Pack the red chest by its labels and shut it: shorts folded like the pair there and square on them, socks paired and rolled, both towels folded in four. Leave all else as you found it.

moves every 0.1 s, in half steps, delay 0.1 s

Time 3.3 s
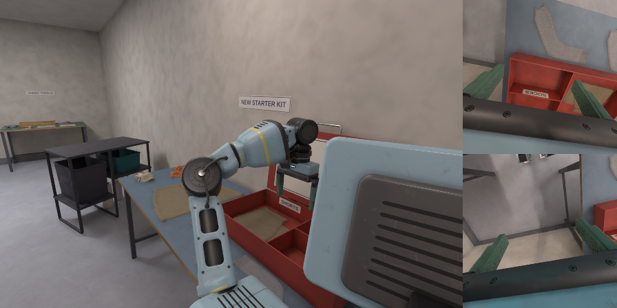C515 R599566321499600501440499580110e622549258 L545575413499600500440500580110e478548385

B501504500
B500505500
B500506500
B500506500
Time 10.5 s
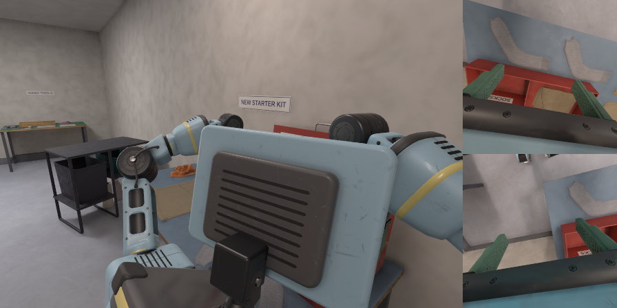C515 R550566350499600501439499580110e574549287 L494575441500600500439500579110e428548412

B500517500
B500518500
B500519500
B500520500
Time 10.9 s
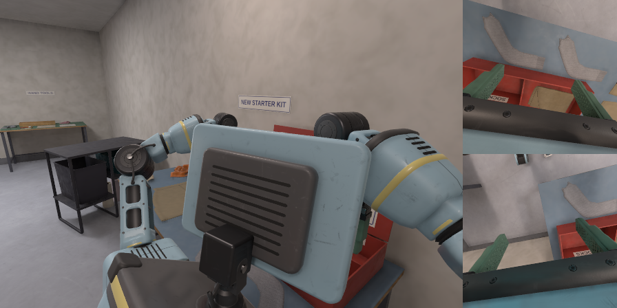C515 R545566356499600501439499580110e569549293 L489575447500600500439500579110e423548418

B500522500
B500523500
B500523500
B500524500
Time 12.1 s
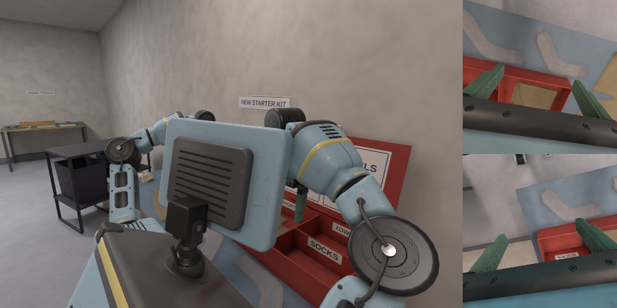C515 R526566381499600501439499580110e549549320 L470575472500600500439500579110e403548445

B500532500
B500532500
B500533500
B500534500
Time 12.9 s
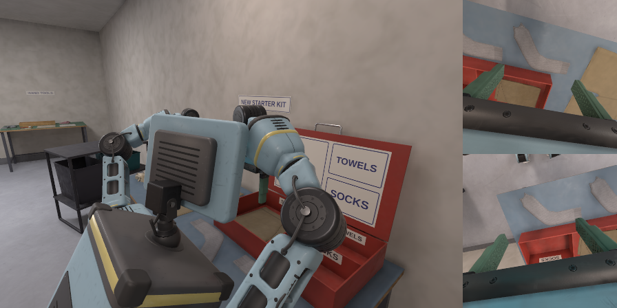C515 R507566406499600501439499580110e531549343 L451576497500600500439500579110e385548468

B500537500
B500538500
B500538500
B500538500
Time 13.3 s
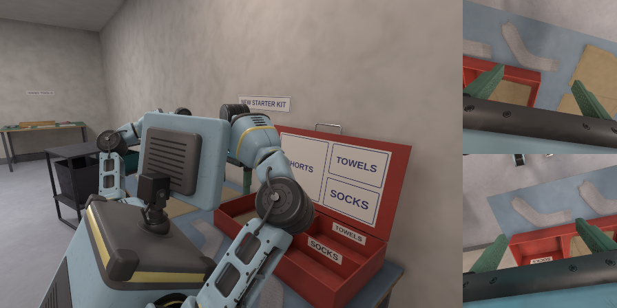C515 R499566417499600501439499580110e521549356 L443575508500600500439500579110e375548481

B500538500
B500539500
B500540501
B500540501
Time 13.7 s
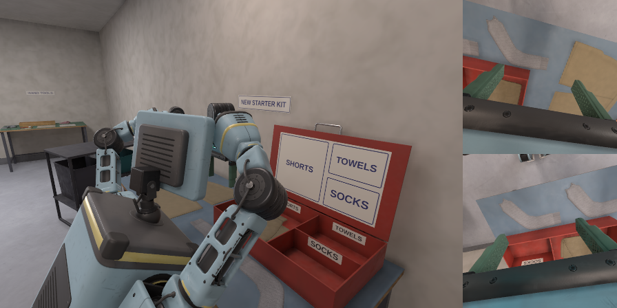C515 R487566432499600501439499580110e511549370 L431575523499600500439500579110e365548495

B500540500
B500540499
B500540500
B500540500
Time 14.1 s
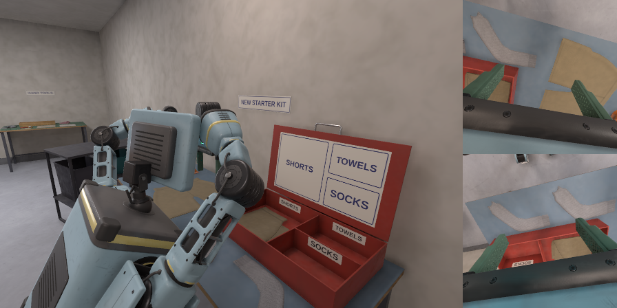C515 R476566447499600501439499579110e500549384 L420575538500600500439500579110e354548509

B500540500
B500541500
B500541500
B500541500
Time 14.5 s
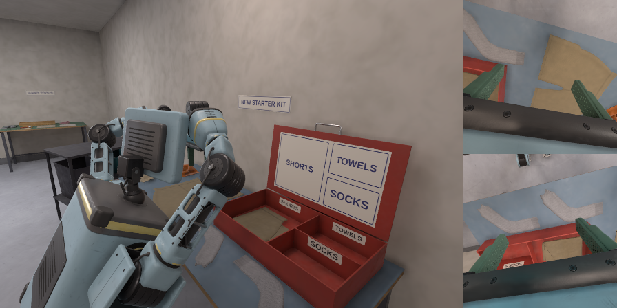C515 R465566461499600501439499579110e489549398 L409575552500600500439500579110e343548523

B500541500
B500541500
B500540500
B500540500
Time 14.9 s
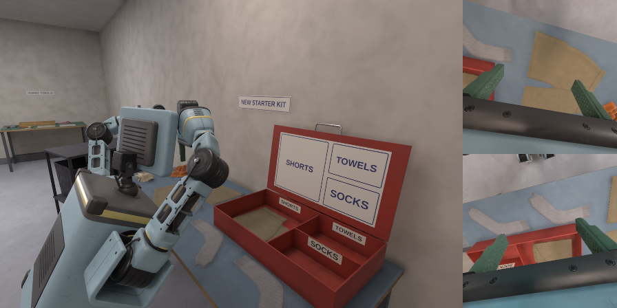C515 R454566476499600501439499579110e478549413 L398575567500600500439500579110e332548538

B500541500
B500541500
B500540500
B500540500
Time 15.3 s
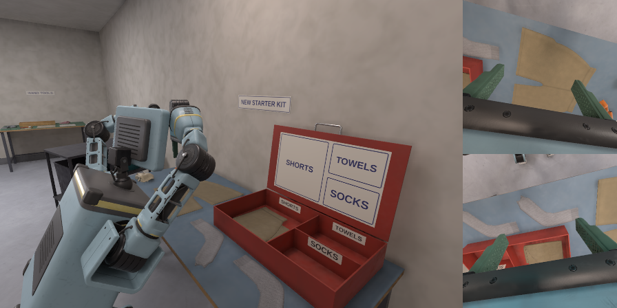C515 R443566490499600501439499579110e467549427 L387575581500600500439500579110e321548552

B500540500
B500540500
B500539500
B500539500
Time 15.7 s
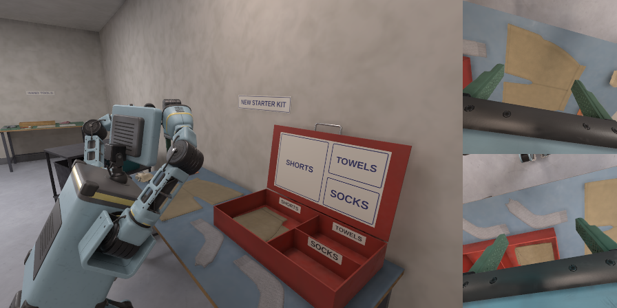C515 R432566504499600501439499579110e456549441 L376575595500600500439500579110e310548566

B500538500
B500538500
B500538501
B500537501
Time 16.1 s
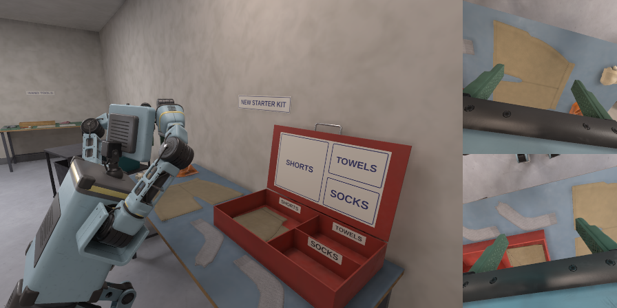C515 R422566518499600501439499579110e446549455 L366575609500600500439500579110e300548580

B500537500
B500536499
B500536500
B500535500
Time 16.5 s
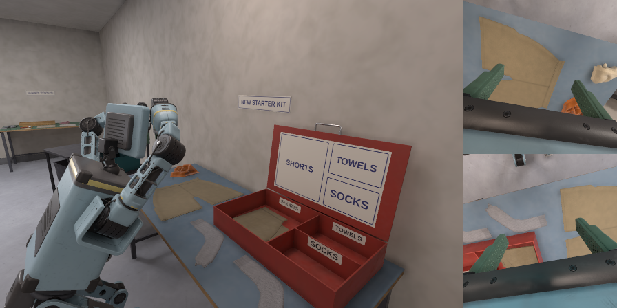C515 R412566531499600501439499579110e436549468 L356575622500600500439500579110e290548593

B500534500
B500534500
B500534500
B500532500
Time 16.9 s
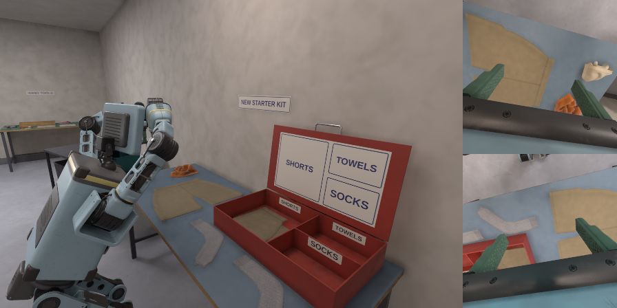C515 R403566543499600501439499579110e426549480 L346575634500600500439500579110e281548605

B500532500
B500531500
B500530500
B500529500
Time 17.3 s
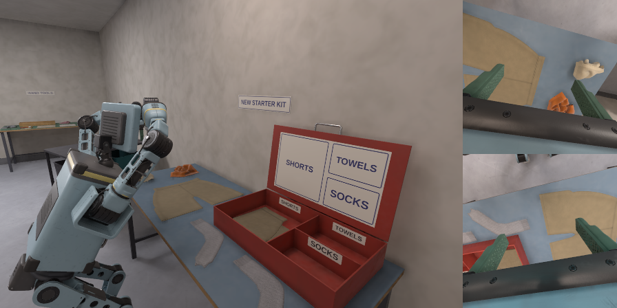C515 R395566553499600501439499579110e418549492 L339575644500600500439500579110e272548616

B500529500
B500528500
B500527500
B500526500
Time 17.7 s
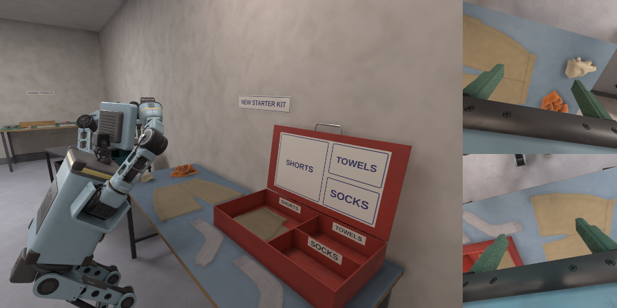C515 R386566564499600501439499579110e410549502 L330575655500600500439500579110e264548626

B500525500
B500524500
B500523500
B500522500
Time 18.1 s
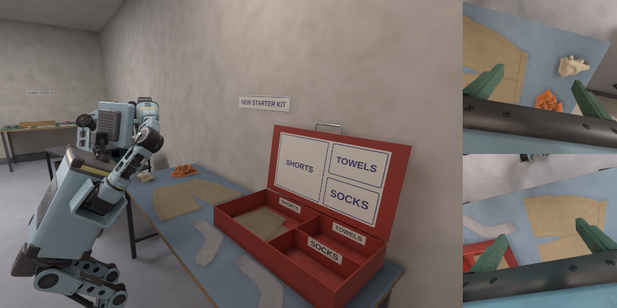C515 R380566572499600501439499579110e403549511 L324575663500600500439500579110e257548635

B500521500
B500521500
B500520500
B500518500
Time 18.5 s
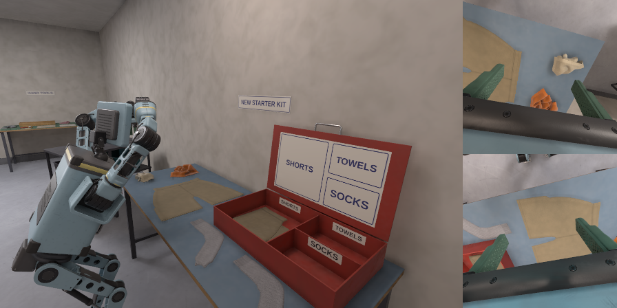C515 R374566580499600501439499579110e397549518 L318575671500600500439500579110e252548643

B500517500
B500516500
B500515500
B500514500
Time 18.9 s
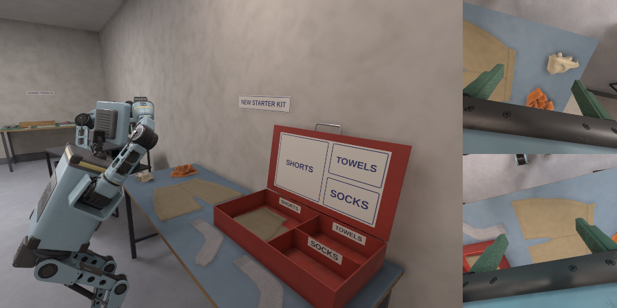C515 R369566587499600501439499579110e392549524 L313575678500600500439500579110e247548649

B500513500
B500512500
B500510500
B500509500
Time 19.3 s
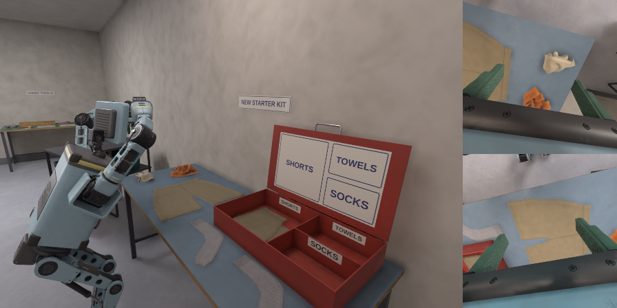C515 R365566592499600501439499579110e389549529 L309576683500600500439500579110e243548654

B500508500
B500508500
B500507500
B500505500
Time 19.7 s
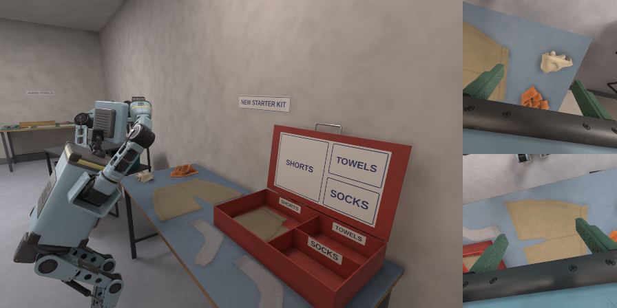C515 R363566594499600501439499579110e387549532 L307575685500600500439500579110e241548657

B500503500
B500502500
hold
hold
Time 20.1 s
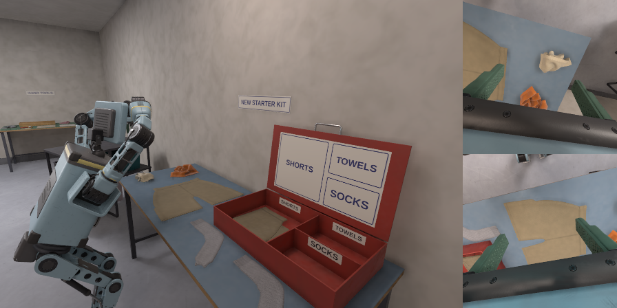C515 R362566596499600501439499579110e386549533 L306576687500600500439500579110e240548658

hold
hold
B502500500
B511500500
B524500499
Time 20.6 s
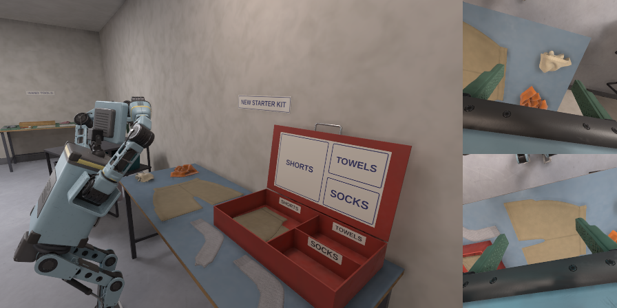C515 R362566596499600501439499579110e386549533 L306575687500600500439500579110e240548658

B537499498
B548499498
B556499498
B559499498
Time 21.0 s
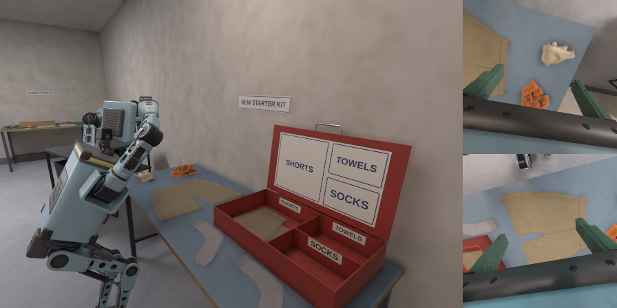C515 R374566604500600501440499580110e398549542 L318575695500600500439500579110e252548667

B559499498
B556499498
B550500498
B540500499
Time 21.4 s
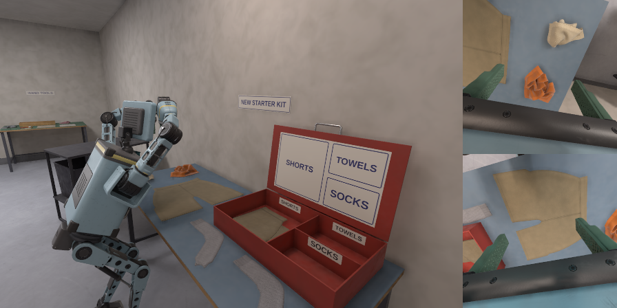C515 R396566620499600501440499580110e419549556 L341576711499600500439500580110e274548683

B527500499
B513499499
hold
hold
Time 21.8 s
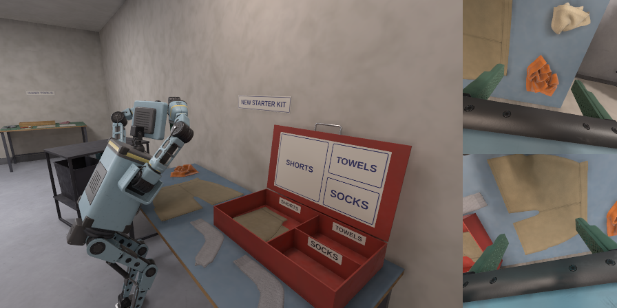C515 R407567628499600500440499580110e429549564 L352576719499600499440500580110e285548691

hold
hold
hold
hold
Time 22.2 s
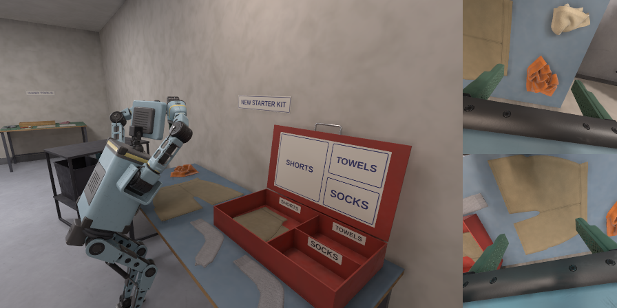C515 R406566626499600501440499580110e429549564 L351575718500600500440500580110e285548690

hold
hold
hold
hold
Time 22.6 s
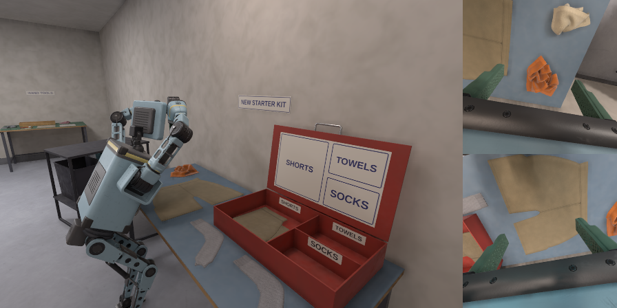C515 R406566627499600501440499580110e429549564 L351575718500600500440500580110e285548690

R501502501
R512506508503500500500
R528512520507500501500
R548522531509500502500
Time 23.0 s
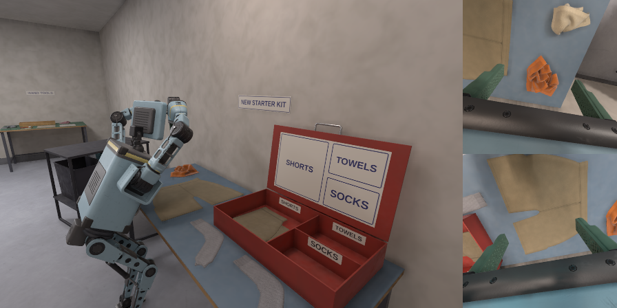C515 R407567627499600502440498580110e430549564 L351575718500600500440500580110e285548690

R567534543514502502500
R584544550517502502500e546548507
R600554554517502499500e550558508
R614568556520502496500e553566508
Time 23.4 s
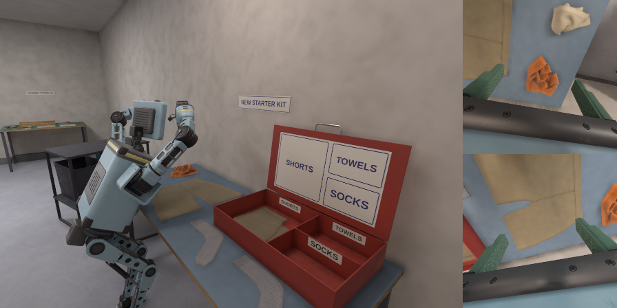C515 R421574636498599511442489580110e437557565 L351575718500600500440500580110e285548690

R627582554520504494500e554574501
R638594548518504489500e552580499
R642604538516504485500e549584494
R644616527512504484500e545592493
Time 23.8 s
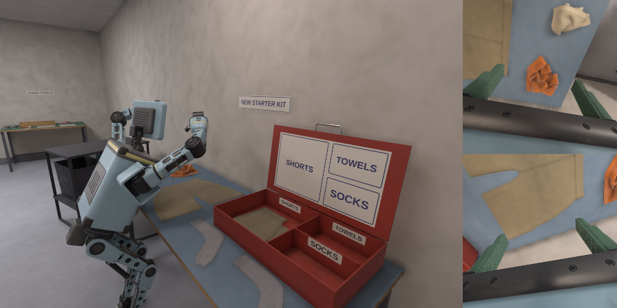C515 R449592648502597524443481580110e448573566 L351575718500600500440500580110e285548690

R641622513508504480500e539592490
R633622500505502477500e533588487
R620618491502502477500e526580483
R605612483498500479500e518570481
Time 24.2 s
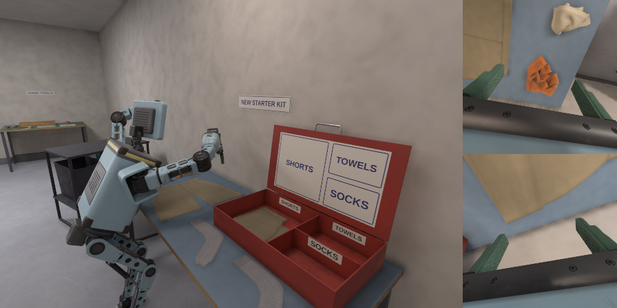C515 R479618651516594530443484580110e457593564 L351575718500600500440500580110e285548690

R587600477495498479500e513564480
R571586476495498482500e511556485
R553568478495498487500e507542487
R536548482495500490500e504530490
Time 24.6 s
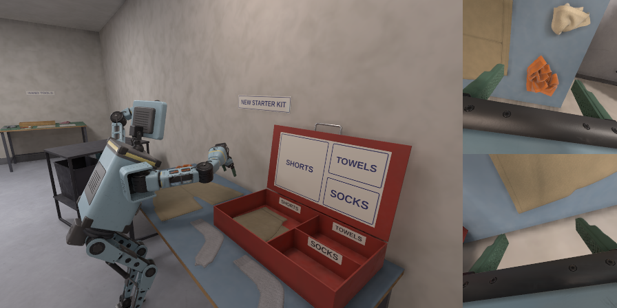C515 R499641647530591527441495580110e460607561 L351576718500600500440500580110e285548690

R519524491498500493500
hold
hold
hold
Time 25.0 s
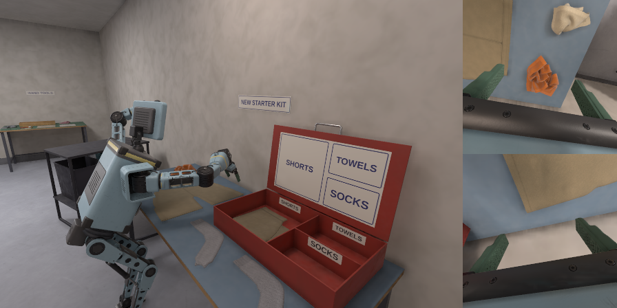C515 R504648644534591525440500580110e461611559 L351575718500600500440500580110e285548690

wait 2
L497500503
R500500500 L495500506498500496500
L489500509498498493500
L486500512498498490500
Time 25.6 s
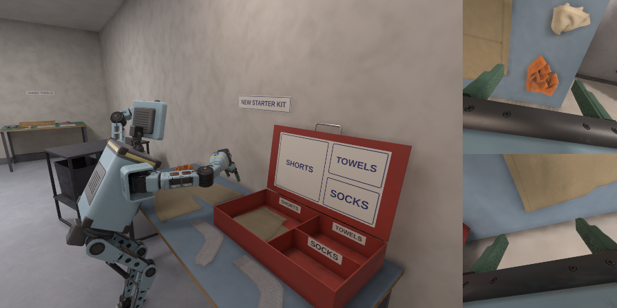C515 R504648644534591526440500580110e461611559 L351575719501600499440501580110e284548691

L484502515498498487500e470514503
L480502519498498485500e463516501
L475502521498498482500e459524506
L475506524498498479500e455530510
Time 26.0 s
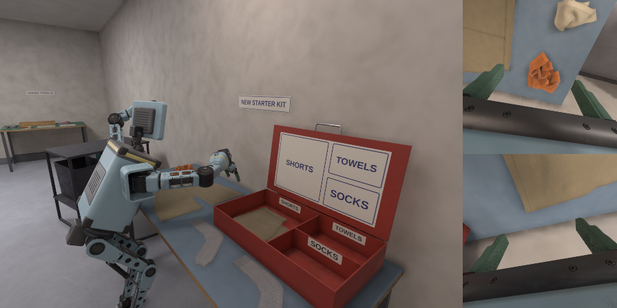C515 R504648644534591526440500580110e461611559 L347576722510599498439508579110e278552692

L474510525496498478500e454536512
L476510526496498475500e452542513
L477514528495498473500e452550513
L481516526496500472500e455554516
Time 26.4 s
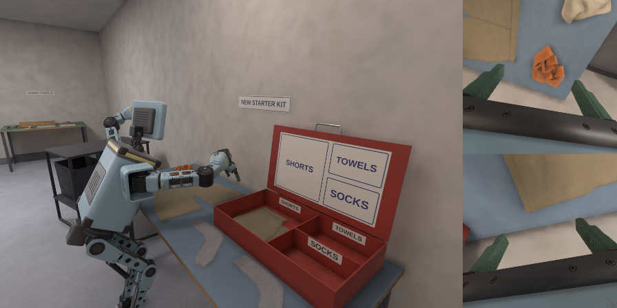C515 R504648644534591526440500580110e461611559 L342578728528596496440521577110e267560694

L485518525496502469500e455562519
L491520524494502468500e460570520
L501524523493504466500e468576522
L511524521493506463500e477580525
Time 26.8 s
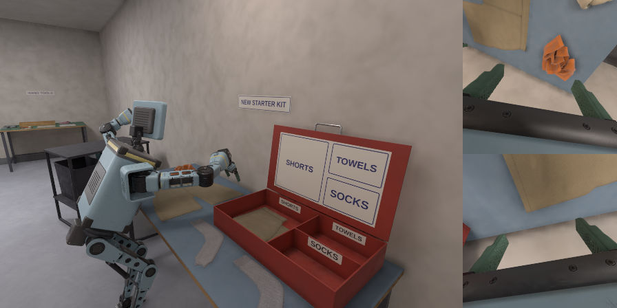C515 R504647644534591526440500580110e461611559 L338582733549587492447537577110e258573698

L520522516496508463500e486582527
L533520509496510463500e497584530
L544516502494512462500e510586534
L554514498494514462500e521590536
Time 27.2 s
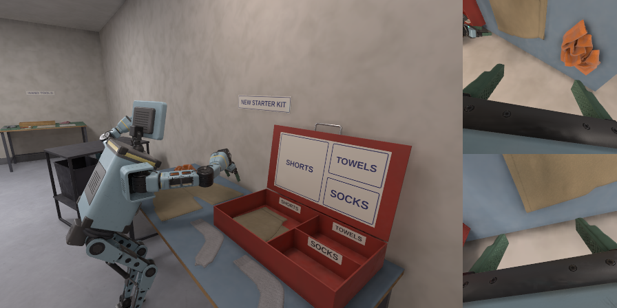C515 R504647644534591526440500580110e461611559 L343587737571569485465552578110e254592704

L563512493494516465500e538580538
L576516488492516471500e550578538
L584522485488514478500e561568537
L593534482484514488500e574558535
